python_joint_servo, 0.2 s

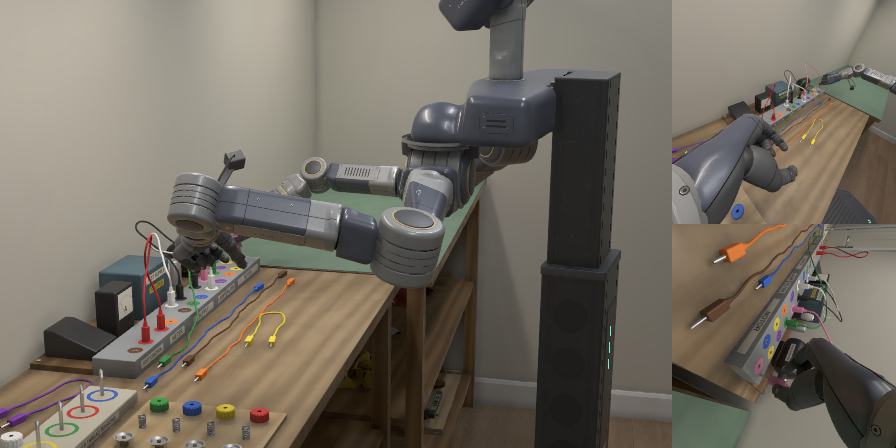R joints 39 61 -61 50 95 -48 -124, 727 -246 80, 80 -4 -60, 0 100 -7, 1, tips 17 35 124, 16 56 126, 7 45 63, -10 43 55, -22 42 50. L joints 96 82 -76 74 135 -94 -21, 361 422 242, -24 -66 -71, -94 34 0, 14, tips 15 -26 124, 15 -67 125, 7 -44 74, -10 -40 66, -21 -39 59. Torso joints 592. Base. Camera -433 1779 681, 40 -89 -24, -91 -41 0
right.servo_j([0.674, 1.069, -1.070, 0.875, 1.657, -0.844, -2.172])
right.gripper.move(0.001)
right.move_thumb(0.017, 0.035, 0.124)
right.move_index(0.016, 0.056, 0.126)
right.move_middle(0.007, 0.045, 0.063)
right.move_ring(-0.010, 0.043, 0.055)
right.move_little(-0.022, 0.042, 0.050)
left.servo_j([1.678, 1.440, -1.330, 1.285, 2.348, -1.643, -0.366])
left.gripper.move(0.014)
left.move_thumb(0.015, -0.026, 0.124)
left.move_index(0.015, -0.067, 0.125)
left.move_middle(0.007, -0.044, 0.074)
left.move_ring(-0.010, -0.040, 0.066)
left.move_little(-0.021, -0.039, 0.059)
torso.move(0.592)
base.move(0.000, 0.000, 0.000)

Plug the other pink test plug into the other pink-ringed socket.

right.servo_j([0.671, 1.063, -1.075, 0.885, 1.647, -0.834, -2.160])
right.gripper.move(0.000)
right.move_thumb(0.019, 0.053, 0.118)
right.move_index(0.019, 0.038, 0.118)
right.move_middle(0.007, 0.045, 0.062)
right.move_little(-0.022, 0.043, 0.050)
left.gripper.move(0.013)
left.move_thumb(0.016, -0.027, 0.124)
left.move_middle(0.007, -0.044, 0.073)
